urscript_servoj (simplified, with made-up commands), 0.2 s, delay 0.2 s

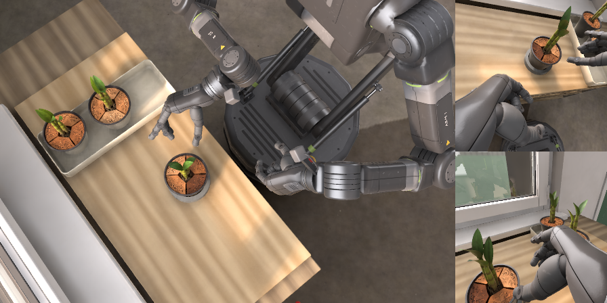R joints 40 8 -64 112 -23 -99 111, 489 29 150, 59 36 -73, 69 -69 22, 64, tips 15 1 125, 21 102 125, 4 57 126, -12 60 122, -28 82 109. L joints 7 43 3 126 76 -88 59, 346 196 145, -30 -74 -61, -89 -1 46, 26, tips 15 -18 124, 15 -76 126, 7 -43 74, -10 -41 67, -21 -39 59. Torso joints 289. Base. Camera 617 386 1239, -18 -23 -96, -78 62 0
right: servoj([0.7014, 0.1317, -1.1109, 1.9480, -0.4038, -1.7338, 1.9405])
right: rq_move(86)
right: set_thumb([0.015, 0.001, 0.125])
right: set_index([0.021, 0.102, 0.125])
right: set_middle([0.004, 0.057, 0.126])
right: set_ring([-0.012, 0.060, 0.122])
right: set_little([-0.028, 0.082, 0.109])
left: servoj([0.1305, 0.7424, 0.0611, 2.2044, 1.3188, -1.5421, 1.0323])
left: rq_move(185)
left: set_thumb([0.015, -0.018, 0.124])
left: set_index([0.015, -0.076, 0.126])
left: set_middle([0.007, -0.043, 0.074])
left: set_ring([-0.010, -0.041, 0.067])
left: set_little([-0.021, -0.039, 0.059])
set_torso([0.289])
set_base([0.000, 0.000, 0.0000])

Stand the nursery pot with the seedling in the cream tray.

right: rq_move(104)
right: set_thumb([0.015, 0.005, 0.124])
right: set_index([0.021, 0.104, 0.125])
right: set_middle([0.004, 0.051, 0.126])
right: set_ring([-0.012, 0.051, 0.122])
right: set_little([-0.028, 0.076, 0.109])
left: rq_move(184)
left: set_middle([0.007, -0.044, 0.073])
set_base([0.000, 0.000, -0.0001])
